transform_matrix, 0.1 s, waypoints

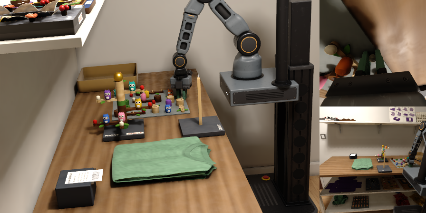R 383 -9 839, 0 0 -100, -94 33 0, 16. Base. Camera 525 2159 1594, -1 -94 -34, -100 4 -8
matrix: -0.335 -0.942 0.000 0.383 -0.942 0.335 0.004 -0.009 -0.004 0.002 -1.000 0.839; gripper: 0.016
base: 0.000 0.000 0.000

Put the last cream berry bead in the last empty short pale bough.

matrix: -0.334 -0.942 0.002 0.383 -0.942 0.334 0.004 0.001 -0.004 -0.001 -1.000 0.869; gripper: 0.009
